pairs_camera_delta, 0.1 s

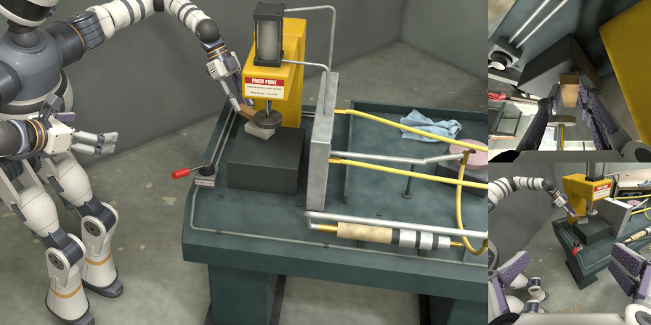R -327 -73 1204, 52 -13 84, 79 44 -42, 120. L -10 -177 1647, 42 89 17, 72 -44 54, 28. Camera 1704, -2 -78 -62

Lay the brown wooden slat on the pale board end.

R: position x=+0 y=+0 z=+0 grip=+1 | L: position x=+5 y=+4 z=-3 grip=-10
